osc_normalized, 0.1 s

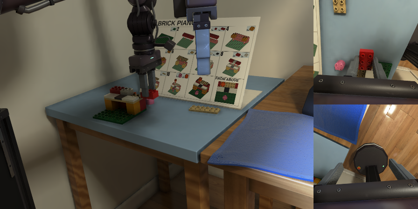R 373 44 1008, 0 0 -100, 0 -100 0, 110. L 211 393 840, 0 0 -100, -43 -91 0, 30. Base. Camera 360 -494 1129, -13 93 -35, 99 11 -9

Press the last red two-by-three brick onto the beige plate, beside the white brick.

[0.000, 0.000, 0.000, 0.000, 0.000, 0.000, -1.00, -0.083, 0.074, 0.025, 0.001, 0.002, -0.039, 1.00, 0.000, 0.000, 0.000]
